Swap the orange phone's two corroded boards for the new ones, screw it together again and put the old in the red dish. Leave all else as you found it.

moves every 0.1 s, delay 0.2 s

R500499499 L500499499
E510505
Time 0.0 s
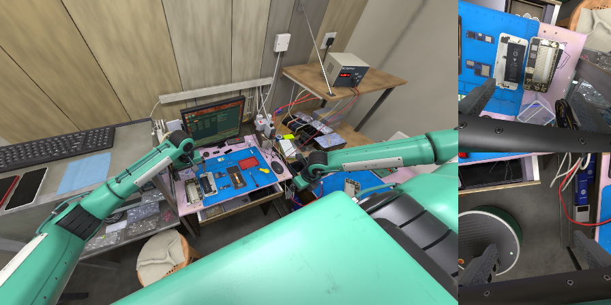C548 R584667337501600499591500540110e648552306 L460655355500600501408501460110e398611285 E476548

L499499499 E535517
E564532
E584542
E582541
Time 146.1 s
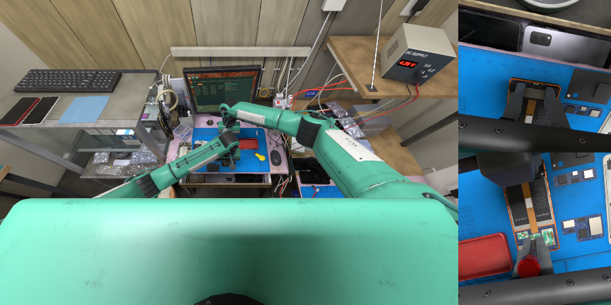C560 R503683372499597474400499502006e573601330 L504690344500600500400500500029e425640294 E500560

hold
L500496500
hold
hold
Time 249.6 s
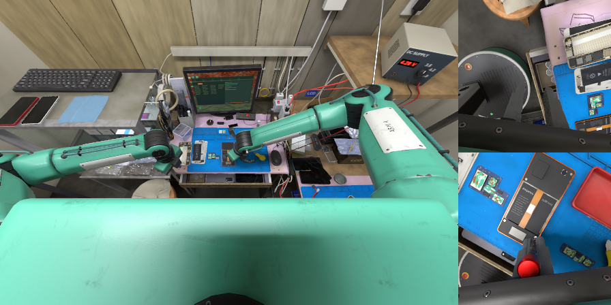C560 R511681347485597518576500565006e599579332 L445662322500600500542500591027e360592287 E500560

hold
R501502499500513500500
R501504498500528500500
R501505498500543499500
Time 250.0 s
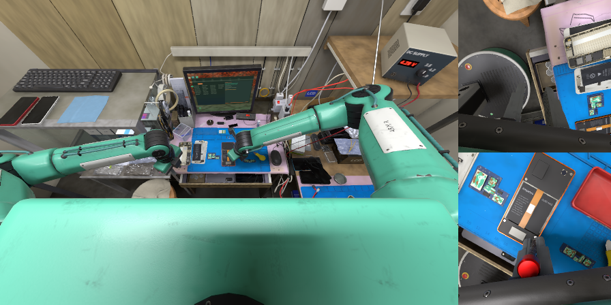C560 R511681347486597519580500560006e599580332 L445662322500600500542500591027e360592287 E500560

R500504499500553499500
R500504499500559499500
R500504499500560499500
R501504500500560499500
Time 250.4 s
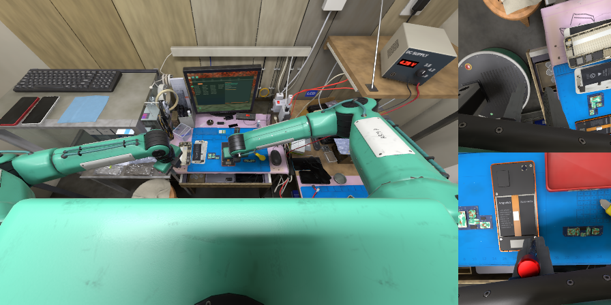C560 R511681347504597524600498492006e594591331 L445662322500600500542500591027e360592287 E500560

R501504500500561499500
R501504500501560499500
R501504500501560499500
R502504500501561500500
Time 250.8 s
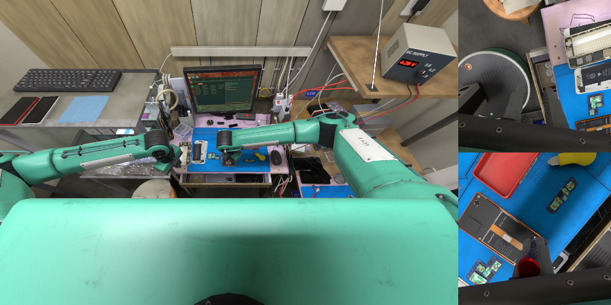C560 R510681347523596512558496419006e586601328 L445662322500600500542500591027e360592287 E500560

R502504500501561500500
R502504500501560499500
R502504499501560498500
R503504499501561499500
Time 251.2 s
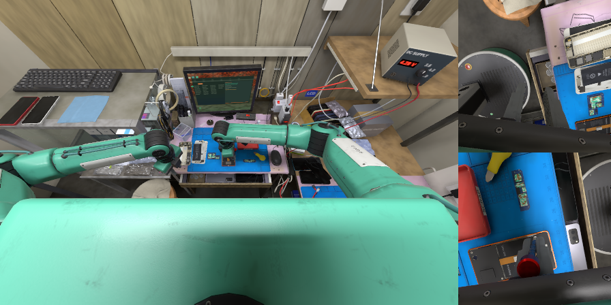C560 R510681347526596490474497403006e582609324 L445662322500600500542500591027e360592287 E500560

R503504499501561499500
R503504499501560498500
R503504498501560498500
R503504498501560498500e516522476
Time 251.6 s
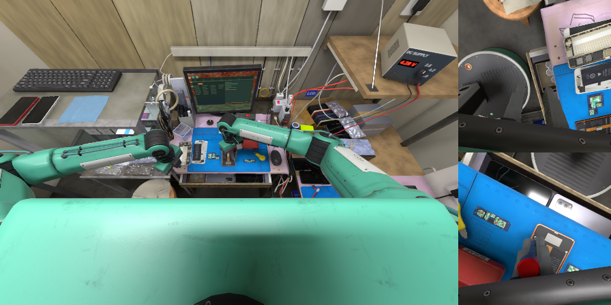C560 R510681347512596474409500458006e586616318 L445662322500600500542500591027e360592287 E500560

R503504498501559498500
R503504498500561498500
R503504498500560499500
R502504498500561499500
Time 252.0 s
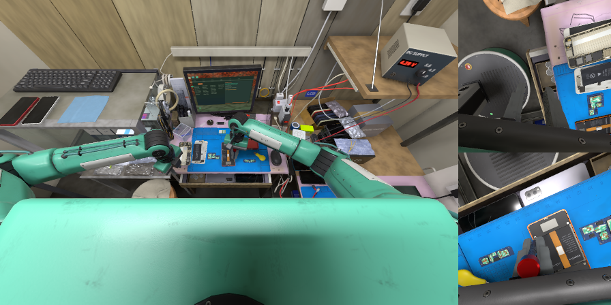C560 R510681347490596475410501543006e593625308 L445662322500600500542500591027e360592287 E500560

R502504498500558498500
R502504498500548498500e503519472
R502504498499535499500
R502504498499519499500
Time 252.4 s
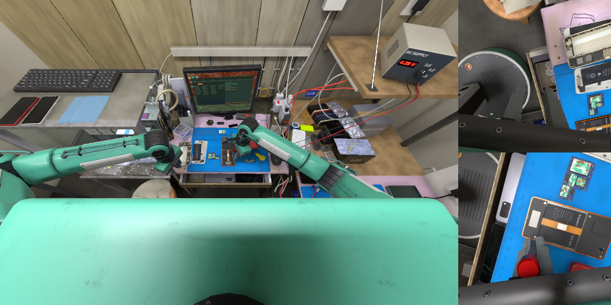C560 R510681347476597491468501595006e598633296 L445662322500600500542500591027e360593287 E500560

R502504498499507499500
hold
hold
hold
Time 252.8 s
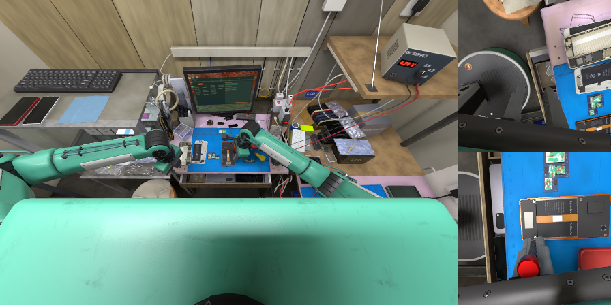C560 R511682347475597494485502599006e598635293 L445663322500600500542500591027e360593287 E500560

R501501498500501499500
R501498499500499499500
R500497499500489500500
R500497499500476501500
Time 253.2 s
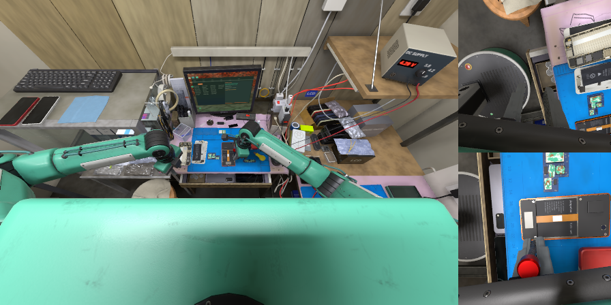C560 R511681346476597494485502599006e597635293 L445663322500600500542500591027e360593287 E500560

R500498499500461501500
R501499500499449501500
R500499500499444501500
R500499500500442501500
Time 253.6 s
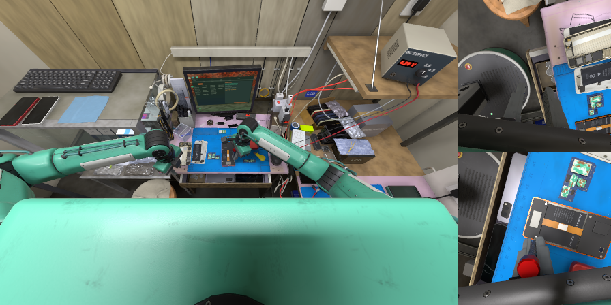C560 R510681346481596482437502578006e596629302 L445662322500600500542500591027e360593287 E500560

R500499499500442501500
R500498499500443501500
R500498499500443502500
R501499499500443502500e483485518
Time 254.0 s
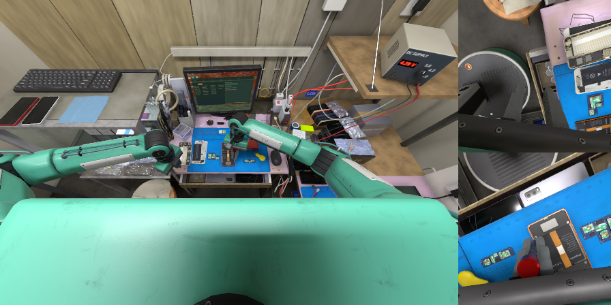C560 R510681347501596472400502504006e589620313 L445663322500600500542500591027e360593287 E500560

R501499499499443501500
R500499499499443501500
R500499499500442502500
R500499499500442502500
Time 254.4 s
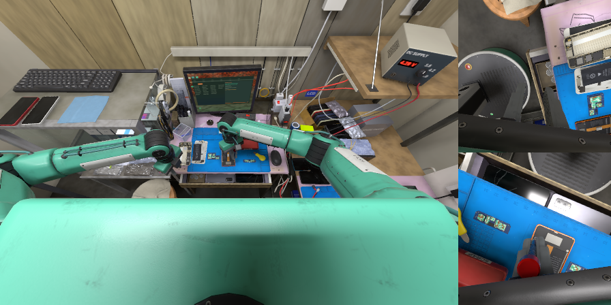C560 R510681347520596479430499428006e583613321 L445662322500600500542500591027e360592287 E500560

R501499499500443501500
R501499499499443501500
R501499498499443501500
R500499498499443502500
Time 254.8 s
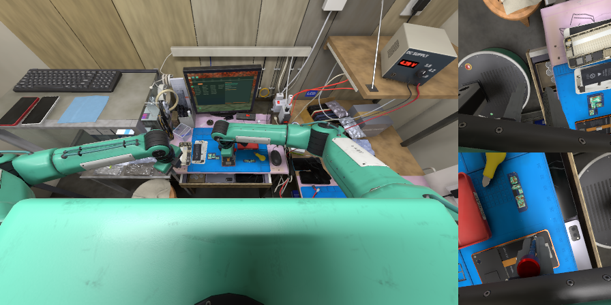C560 R510681347528596500508498400006e583605326 L445662322500600500542500591027e360592287 E500560

R501499499499443502500
R502499499500443501500
R501499499500443501500
R501499499499443501500
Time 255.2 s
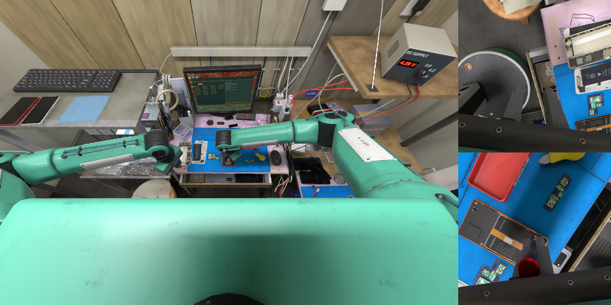C560 R510681346517597519580498440006e588596329 L445662322500600500542500591027e360592287 E500560

R501499499499444501500
R502499499499445502500
R502500499500450501500
R502500499500457501500
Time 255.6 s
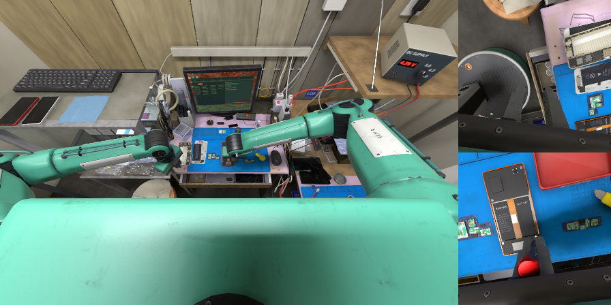C560 R511681346497597524598499518006e596586331 L445663322500600500542500591027e360592287 E500560

R501502499500469501500
R501502500500480501500
R501501499500490500500
hold
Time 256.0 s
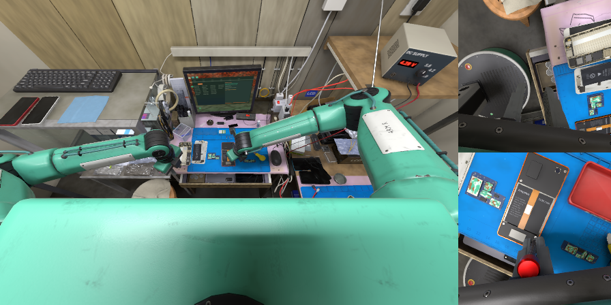C560 R511681347485597519578500562006e599580332 L445662322500600500542500591027e360593287 E500560

hold
hold
R501503499500513499500
R501505499499527499500
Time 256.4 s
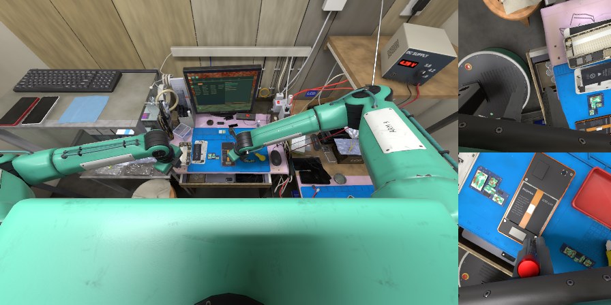C560 R511681347484597518576500565006e599579332 L445663322500600500542500591027e360593287 E500560

R501505499500542499500
R501505499500554499500
R501505499500561499500
R501505499500561499500
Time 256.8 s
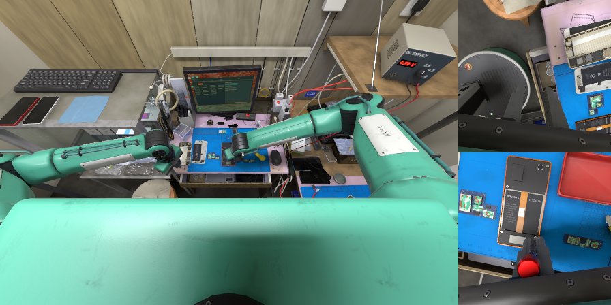C560 R511681347497597524599499515006e596588331 L445663322500600500542500591027e360593287 E500560

R501505499500560499500
R501505499500562499500
R502505499500561499500
R502505499500561499500
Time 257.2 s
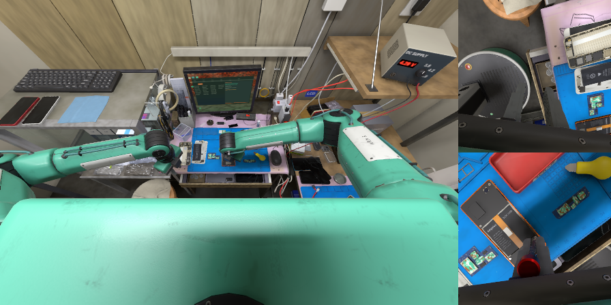C560 R510681347519597517575497434006e588599329 L445663322500600500542500591027e360593287 E500560

R502505499501561499500
R502504499501562499500
R502504499501561499500
R502504499501561499500
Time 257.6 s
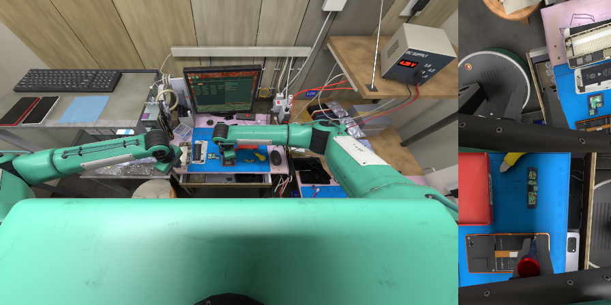C560 R510681347527596496496497400006e583608325 L445663322500600500542500591027e360593287 E500560

R503504498501560498500
R503504498501560498500e506522482
R502505498501561498500
R502504498501561498500
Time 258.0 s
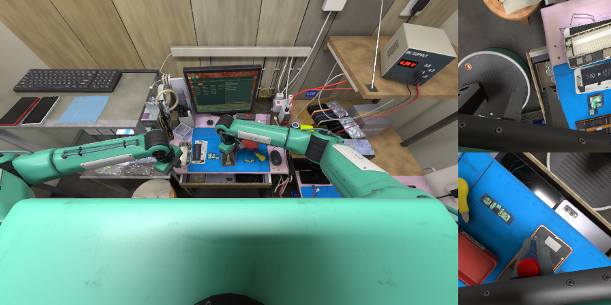C560 R510681347517596477421499439006e584615319 L445663322500600500542500591027e360593287 E500560

R503504498501562499500
R503505498500561499500
R502505498500561498500
R502505498500561498500e514524469
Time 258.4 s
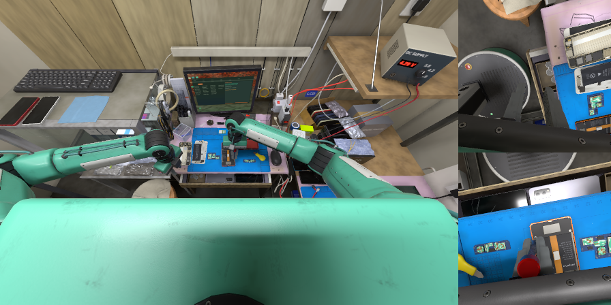C560 R510682347494596473402500522006e591623310 L445663322500600500542500591027e360593287 E500560

R502504497500562498500e513526465
R502504497500559498500
R502505498500549498500
R502504498499536499500
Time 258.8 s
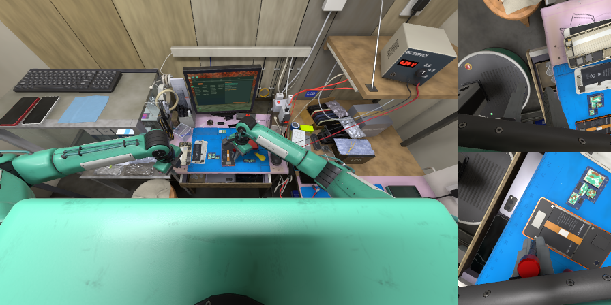C560 R510681347478597487454501589006e596633297 L445662322500600500542500591027e360593287 E500560

R502504498499520499500
hold
hold
hold
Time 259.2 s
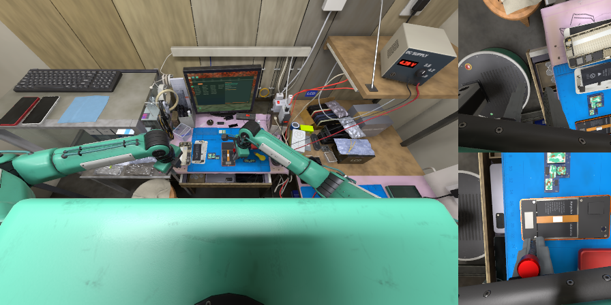C560 R510681347475597494484502599006e597636292 L445662322500600500542500591027e360593288 E500560

R501501498500502500500
R501498498500500500500
R500498499500490500500
R500498499499477500500
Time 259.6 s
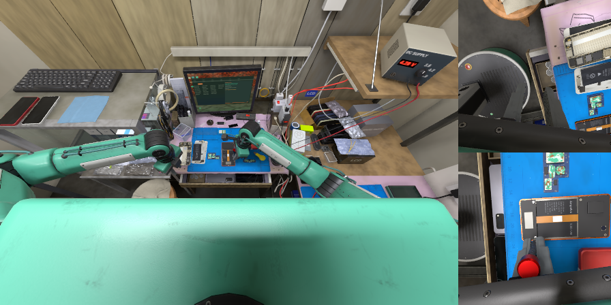C560 R510681347475597495484502599006e597636292 L445662322500600500542500591027e360592287 E500560

R500498499499461500500
R501498499500449501500
R501499500500444501500
R501499499499443501500
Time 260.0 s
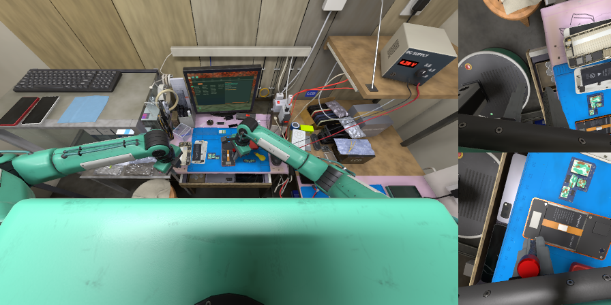C560 R510681347481596482437502578006e596630301 L445662322500600500542500591027e360592287 E500560

R500498499500442501500
R500499499500443501500
R500499499500442501500e481483521
R501499499499443501500
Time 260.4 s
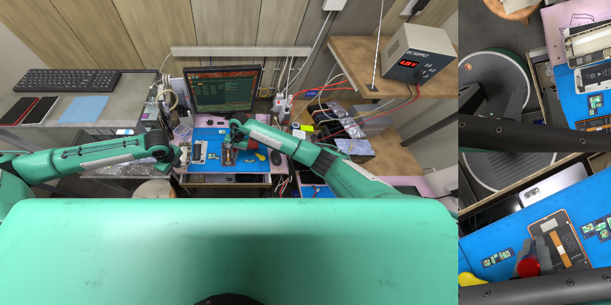C560 R510681347500596472400501504006e589621313 L445662322500600500542500591027e360592287 E500560

R501499499499443502500
R500499499500443502500
R500499499500443502500
R501499499500443501500
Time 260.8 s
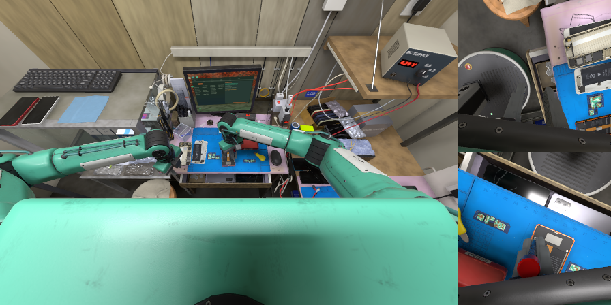C560 R510681346520596480431499428006e584614320 L445662322500600500542500591027e360592287 E500560

R501499499499443501500
R501499499499443501500
R501499499499443502500
R501499499500443502500e511484507
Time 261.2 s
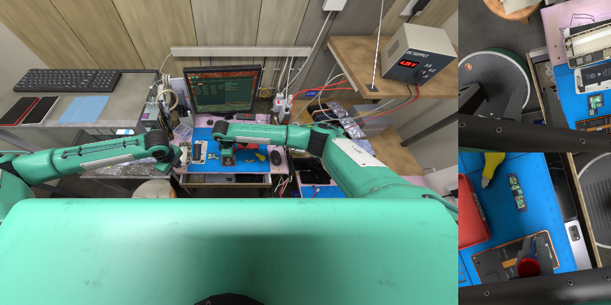C560 R510681347528596500508498400006e583606326 L445662322500600500542500591027e360592287 E500560

R501499499500442502500
R501499498499443501500
R501499499499443501500
R501499499500443501500
